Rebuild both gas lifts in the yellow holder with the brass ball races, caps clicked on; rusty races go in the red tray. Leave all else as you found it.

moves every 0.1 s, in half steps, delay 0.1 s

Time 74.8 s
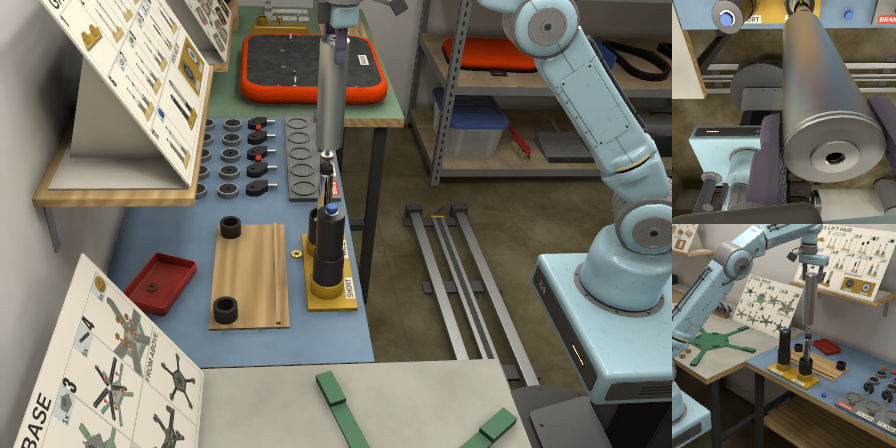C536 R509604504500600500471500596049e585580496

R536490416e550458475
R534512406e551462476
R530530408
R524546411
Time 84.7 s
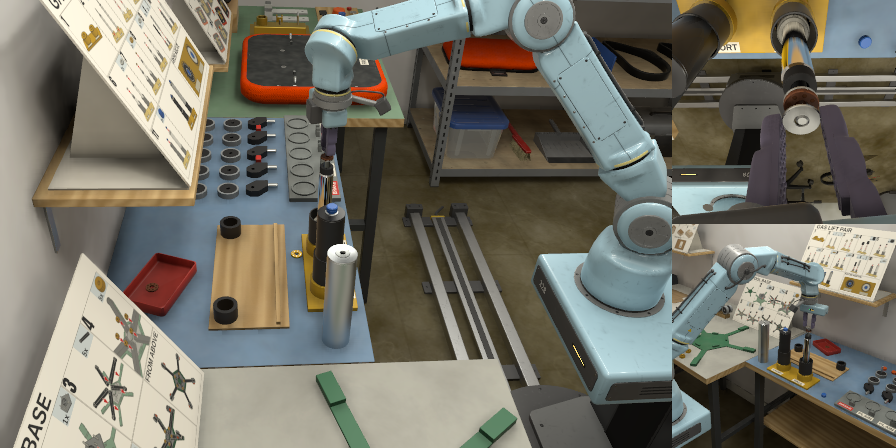C536 R507651509501600500471500596022e586581504

hold
hold
hold
hold
R502488480
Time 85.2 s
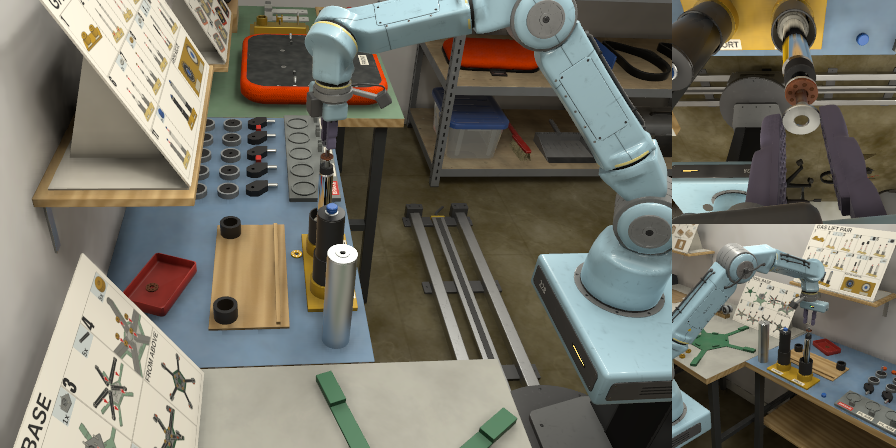C536 R507647509501600500471500596022e586581503

R505480459
R510490436
R512512422
R509528416
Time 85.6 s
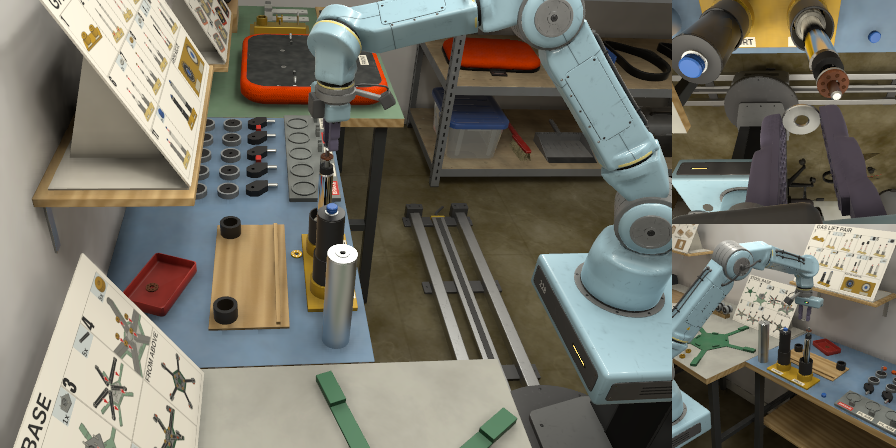C536 R508645503500600500471500596022e588579499

R506540419
R501548431499502501500
R499552445
R499546469500500500500
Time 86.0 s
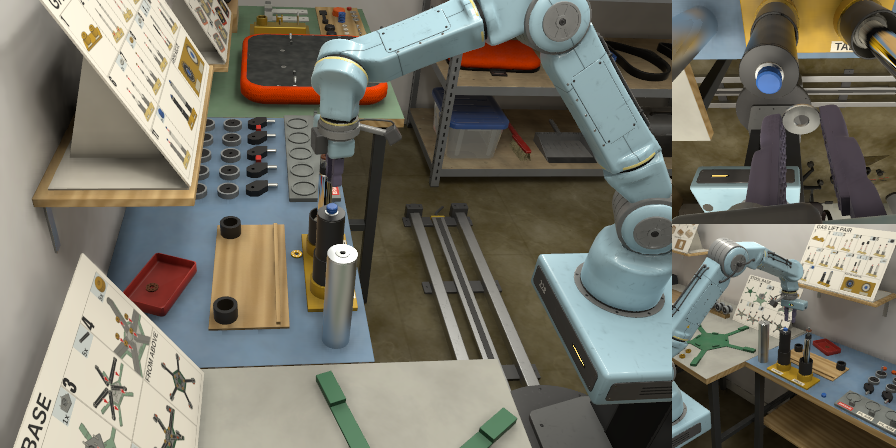C536 R509652485500600500471500596022e587578493

R499538489
R500520500
hold
R500500500
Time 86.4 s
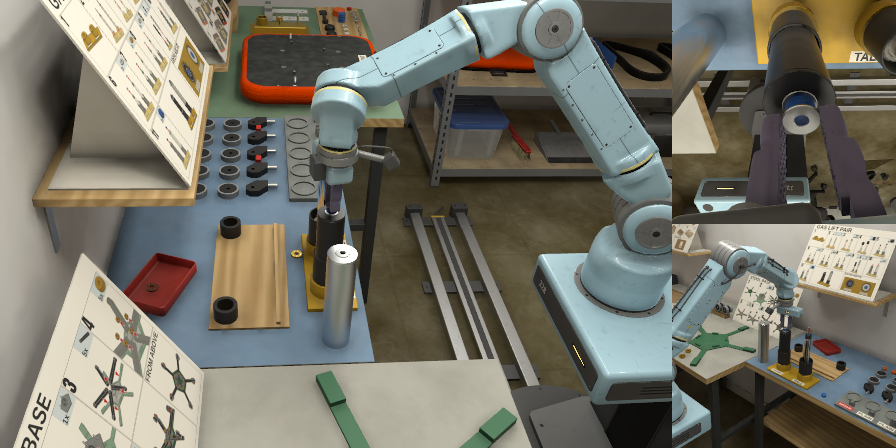C536 R509661479500600500471500596022e584580492

hold
R500500500500500500511
hold
hold
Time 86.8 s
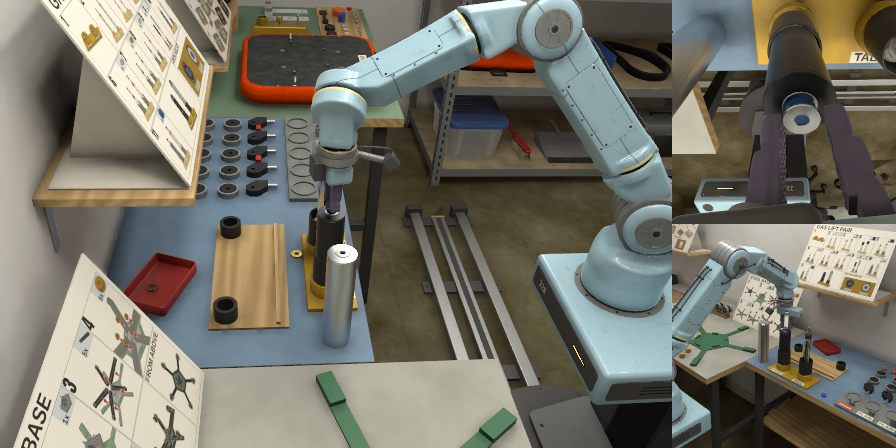C536 R509661479500600500471500596030e584580492

hold
R500496500e502500507
R503478497
R503458500
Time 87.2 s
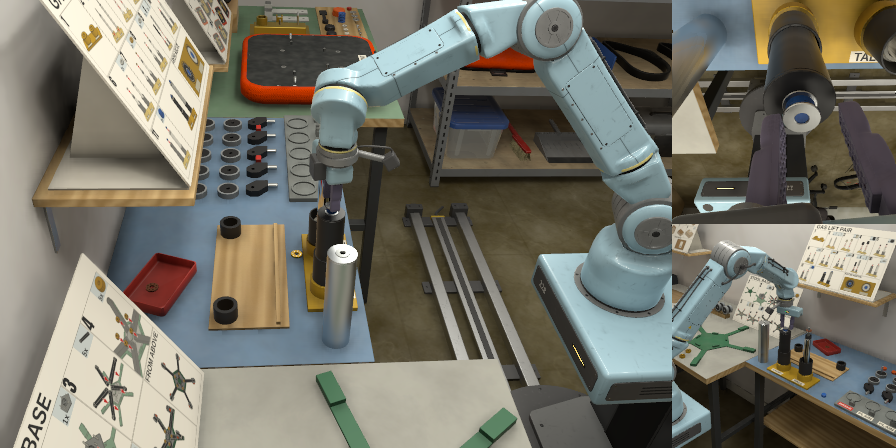C536 R509661479500600500471500596033e584580492

R501442517
R498442544
R495452571
R494466587500500500500
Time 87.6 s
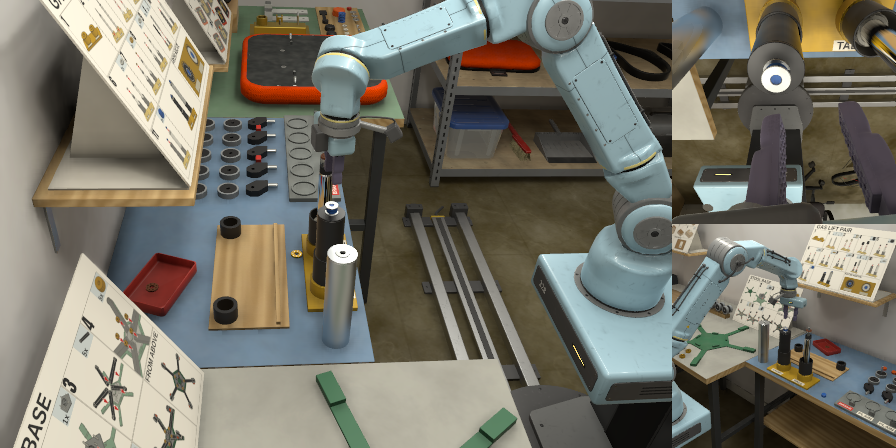C536 R509649485500600500471500596033e588577493

R492482592
R491496590
R490520567
R493536543
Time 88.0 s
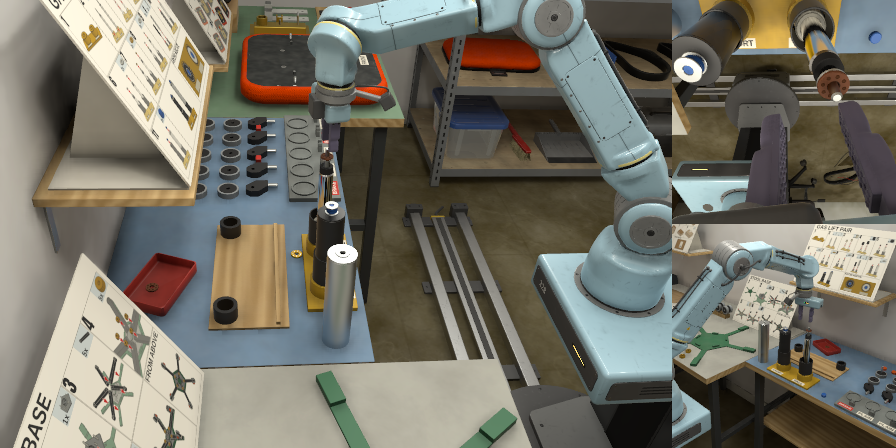C536 R507646505500600500471500596033e588579500

R497544519
R499540507
R500524503
R499508501
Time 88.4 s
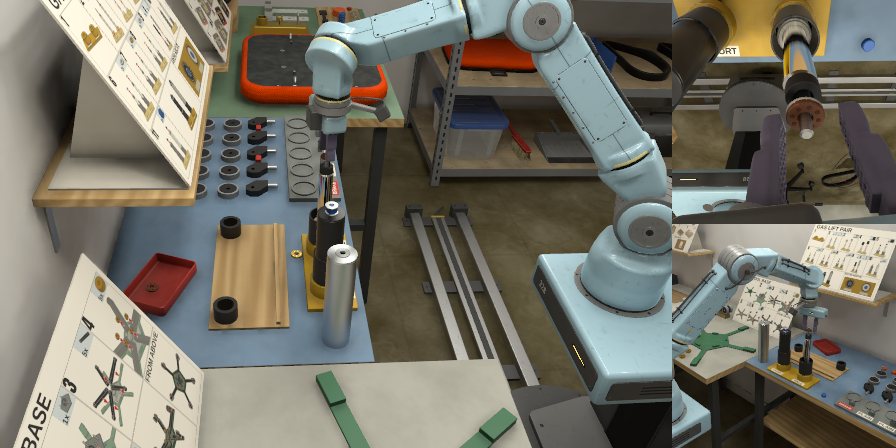C536 R507654509500600500471500596033e585582504

hold
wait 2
R500500500500500500486
hold
hold
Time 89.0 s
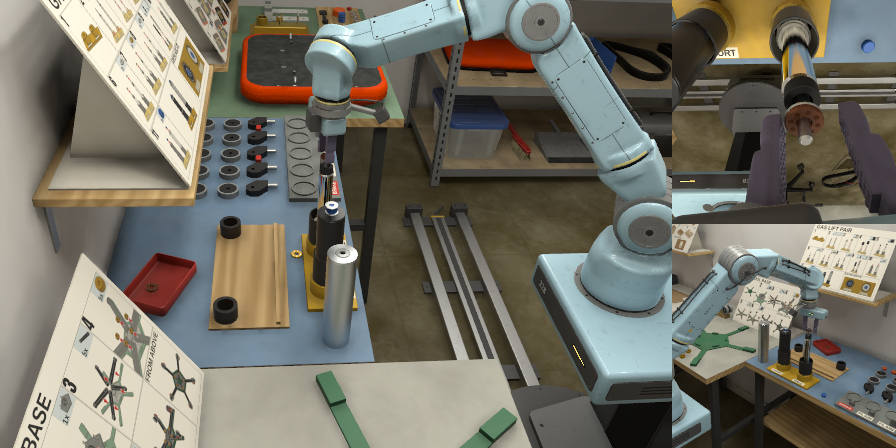C536 R507655509500600500471500596030e585582504

hold
R500496500
R500472500
R500450500500500500495
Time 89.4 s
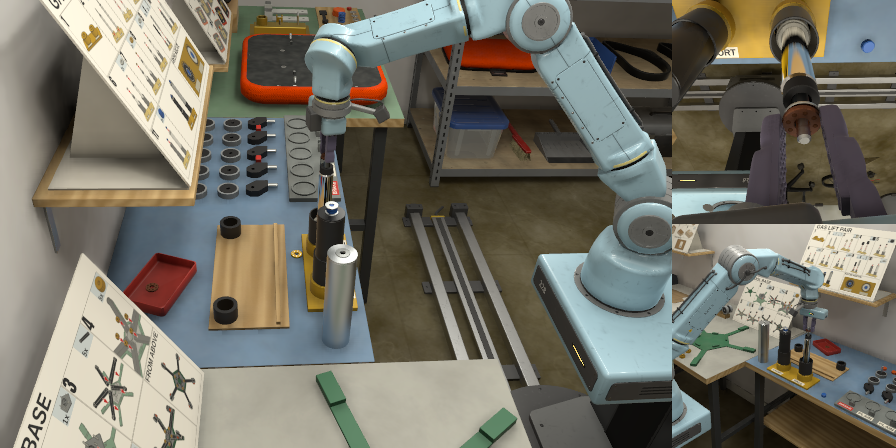C536 R507655509500600500471500596022e585582504

R496452496
R487470494
R465502485
R445530474500502500500
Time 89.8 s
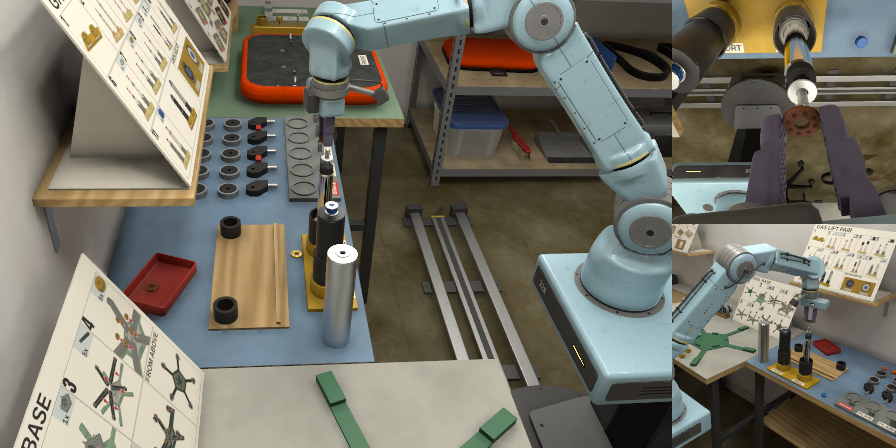C536 R504645508500600500471500596022e586581502

R429550468500506503500
R422558467499508507500
R416564467496508516500
R412570469497508524500e455558499
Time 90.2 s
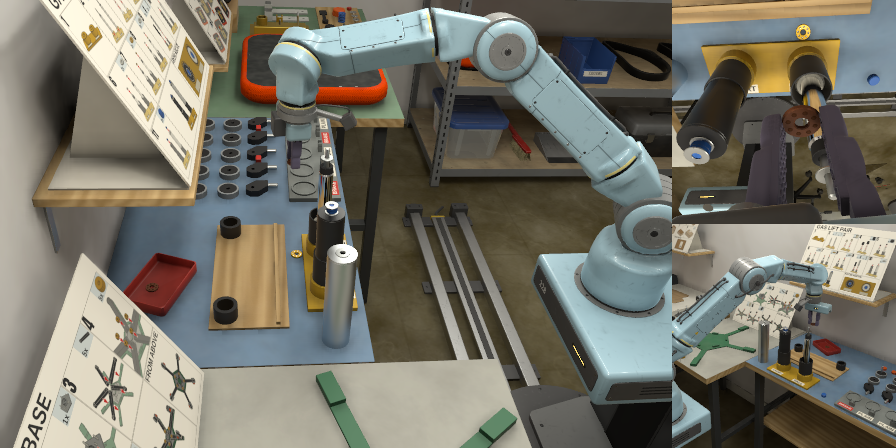C536 R491654502498600500475500597022e573593499

R412568471496508531500
R411568473493508537500
R411568473492506541500
R411566476492506541500
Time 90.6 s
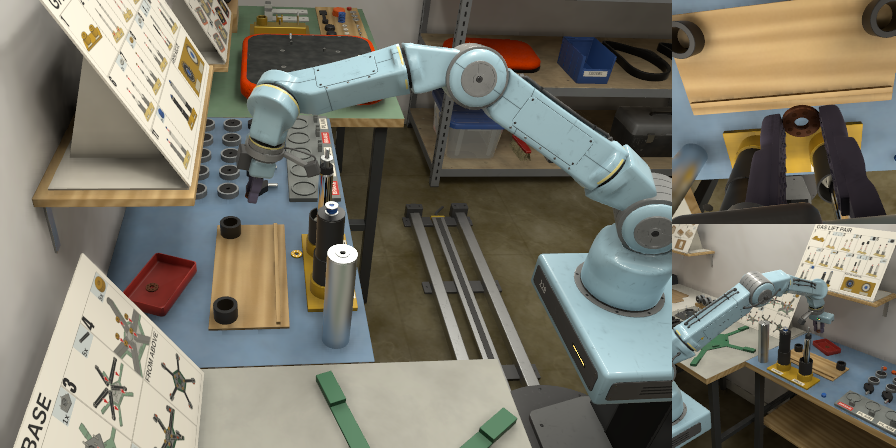C536 R469672495474596496481499598022e564605499

R413566477493504540500
R411568479495502538500
R416570480495500536500
R424568482494500530500
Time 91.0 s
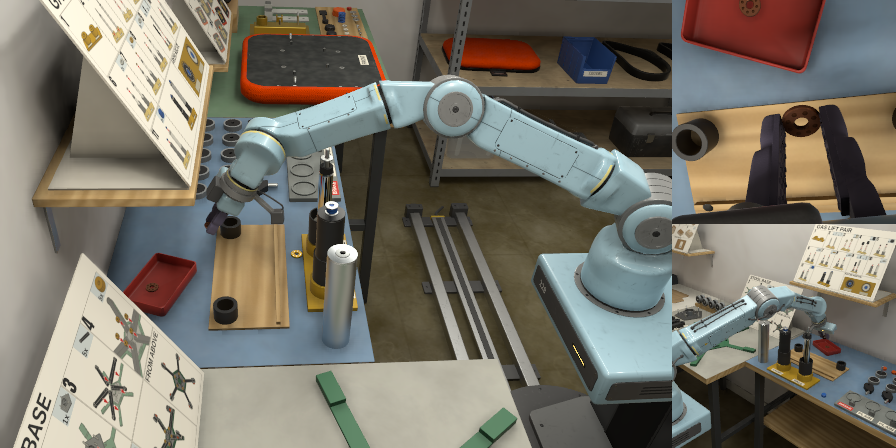C536 R450687490448585493483498599022e557619498

R446558488497500519500
R469544496499500510500
R486524498
R496508499
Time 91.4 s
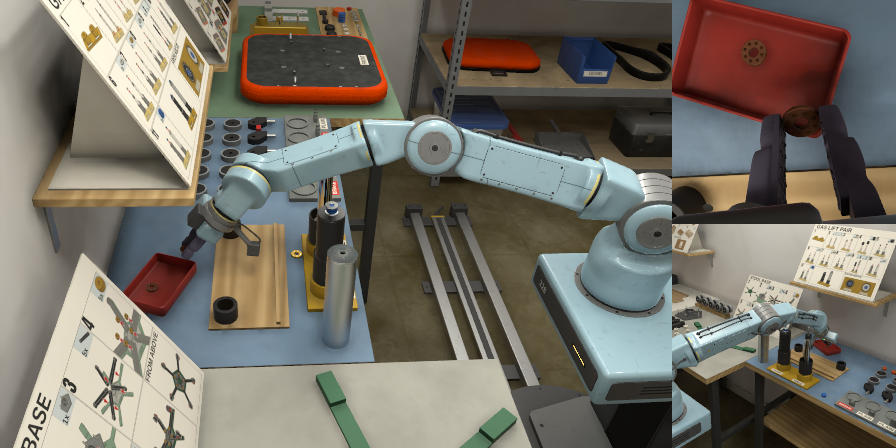C536 R440698487438578491483498599022e551637495

hold
hold
R497514500
R493526499
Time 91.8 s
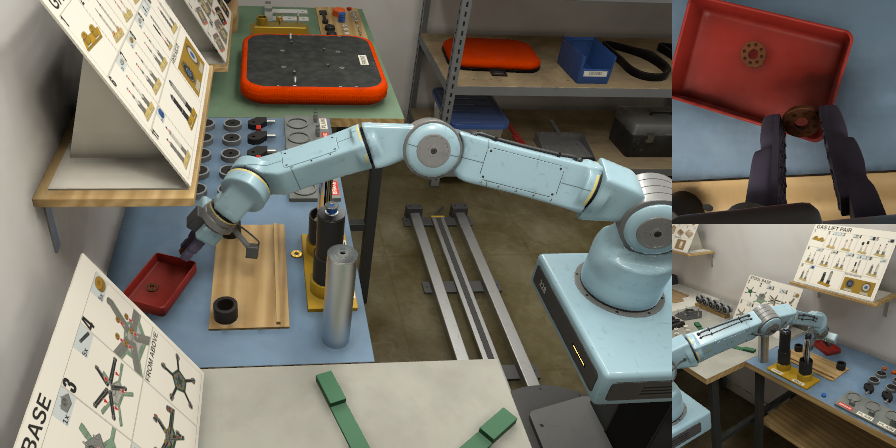C536 R440699487438578491483498599022e550638495

R491532498499502501500
R493524499
R497514500
hold
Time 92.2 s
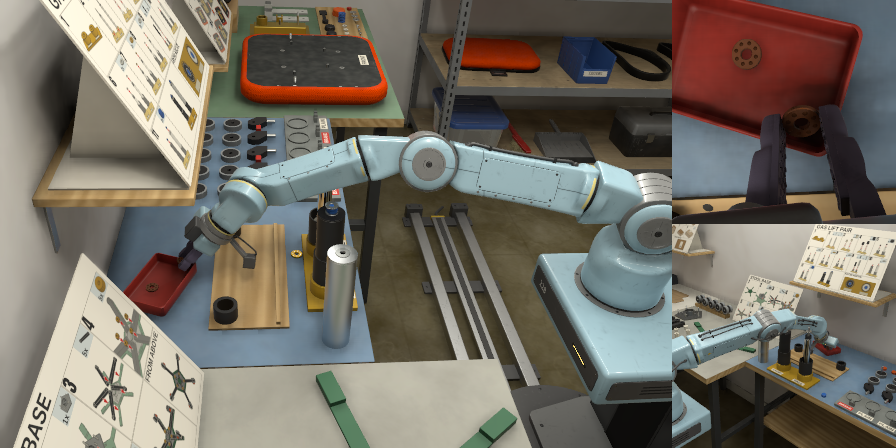C536 R438705487438578491484498599022e549644494

hold
hold
R500500500500498500511
hold
hold
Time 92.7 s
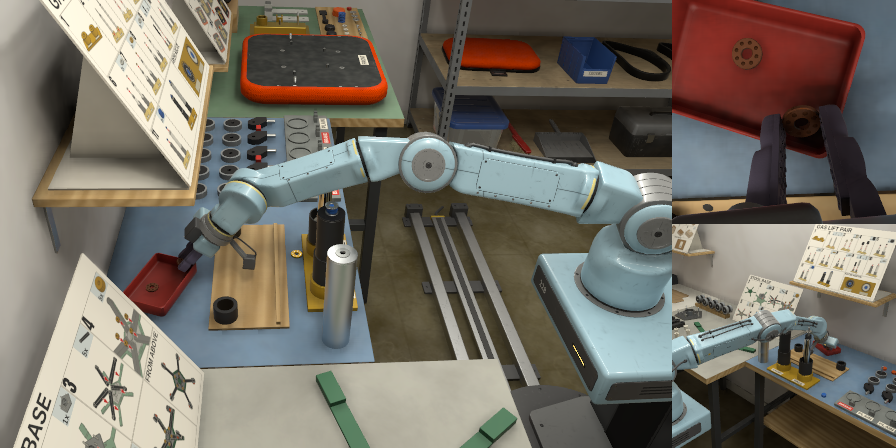C536 R438705487437577491483498599025e549645494

hold
R501496501500502500496
R507474501
R514448502497502497500
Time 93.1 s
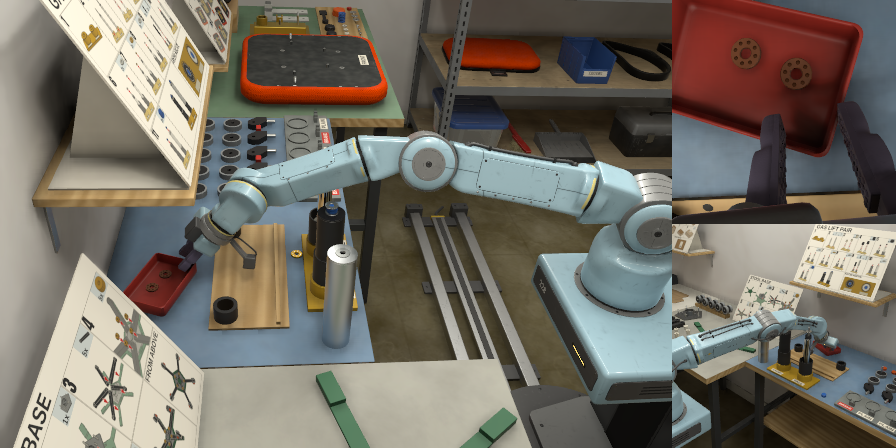C536 R439704487438578491484499599030e549644494

R527426503478510488500
R537418504459518476500
R549426512450524468500
R555448520446528464500
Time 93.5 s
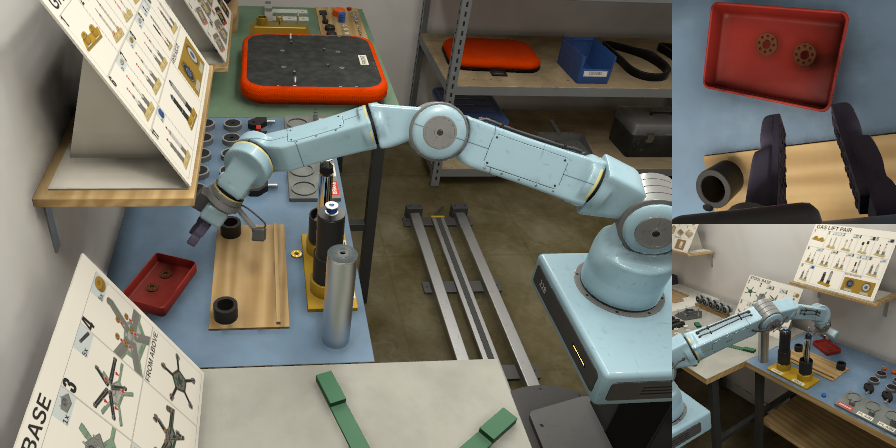C536 R445688488445581481495520598029e552632499

R558474528446530459500
R558496534447528457500
R557516536451528456500
R554524536454528453500
